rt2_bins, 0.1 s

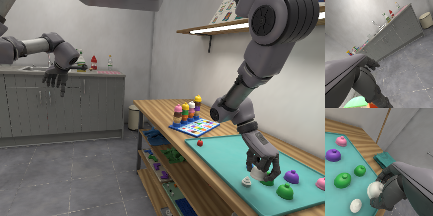R -77 -475 867, 0 0 -100, -77 -64 0, 41, tips 15 17 125, 23 73 126, 5 72 125, -11 41 61, -27 39 55. L 312 333 1007, 9 21 -97, -76 -61 -21, 96, tips 15 12 123, 26 -105 124, 5 -106 125, -16 -106 122, -40 -102 103. Base. Camera -623 -117 1211, 96 -5 -27, -3 -100 8

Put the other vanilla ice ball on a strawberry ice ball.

0 148 136 134 130 128 150 185 128 128 128 128 128 128 128 128 128 128 128 128 128 128 128 128 128 128 128 128 128 0 128 128 128 128 128 128 128 128 128 128 128 128 128 128 128 128 128 128
